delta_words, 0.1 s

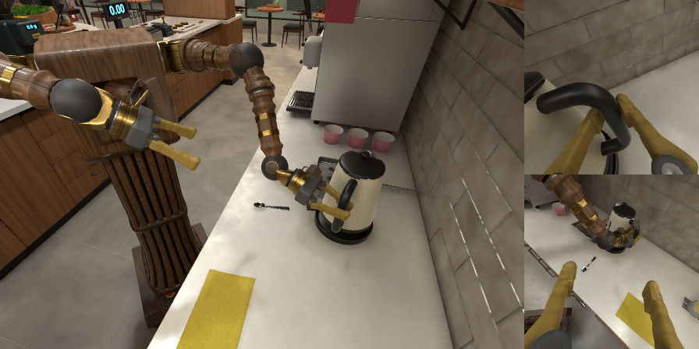R -148 310 465, 79 58 22, 25 3 -97, 100. L 213 481 444, 83 27 -49, -51 4 -86, 15. Camera 659, 1 64 77, 100 -1 0

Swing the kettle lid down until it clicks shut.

R left 2 up 1 away 1 tipaway 0 L right 6 up 5 away 3 tipaway 2 ccw 1 tipright 1 close 15
